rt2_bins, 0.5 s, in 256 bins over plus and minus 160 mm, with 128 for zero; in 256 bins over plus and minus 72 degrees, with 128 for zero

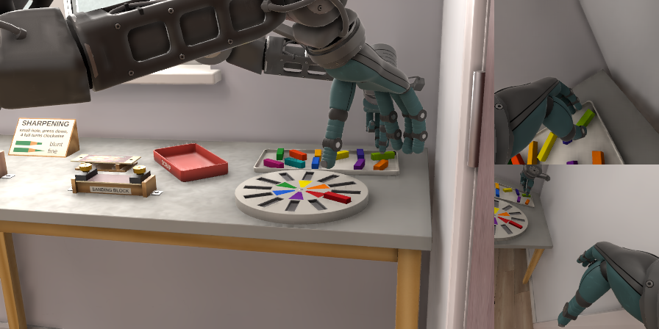R 300 -353 217, 0 0 -100, 96 29 0, 96, tips 15 -12 123, 21 106 124, 4 106 125, -13 107 122. L 630 231 38, -1 0 -100, -43 -90 0, 32, tips 15 -23 124, 24 -70 126, 6 -71 126, -10 -40 66. Base. Camera -27 -1016 428, 25 92 -30, 96 -27 -4

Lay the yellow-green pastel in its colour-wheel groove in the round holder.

0 128 128 128 128 128 128 0 128 128 128 128 128 128 128 128 128 128 128 128 128 128 117 128 128 128 205 128 122 128 129 135 128 128 135 128 128 128 128 128 128 128
